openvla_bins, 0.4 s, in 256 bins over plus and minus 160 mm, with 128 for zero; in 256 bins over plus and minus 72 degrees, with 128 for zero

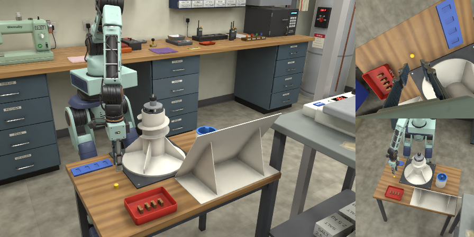R -233 171 1188, -2 91 40, -36 -38 85, 40. Base. Camera 737, 1 -92 -40

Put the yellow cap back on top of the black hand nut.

122 165 135 128 127 128 73 128 128 128
